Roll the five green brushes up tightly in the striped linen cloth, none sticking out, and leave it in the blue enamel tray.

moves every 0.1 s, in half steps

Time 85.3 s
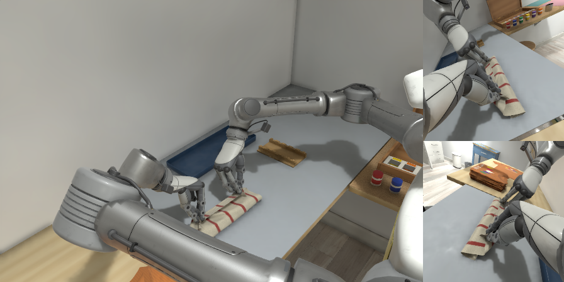C532 R511675456521596480431501428000t517542635i526554636m509554636r488547560e603620482 L483675429521596480431500428000t517459635i525446636m504448636r489454560e458589345

R492538507492500490500t503522492 L491540506493500492500t502479492
Rt503522492 Lt502479492
R501500497t503522492 Lt502479492
Rt503522492 Lt502479492
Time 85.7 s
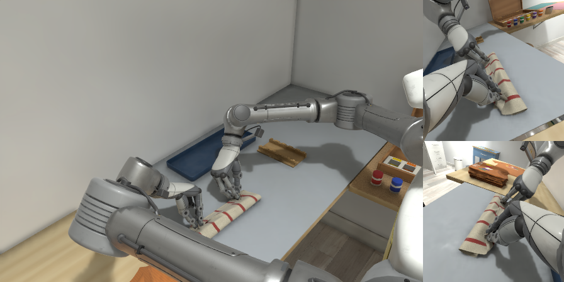C532 R510680457526594477431501428000t517542635i526554636m509554636r488547560e599624481 L482680430525594477431500428000t517459635i525446636m504448636r489454560e459595349

R501498497t503522492 Lt502479492
Rt503522492 Lt502479492
Rt503522492 Lt502479492
Rt503522492 Lt502479492
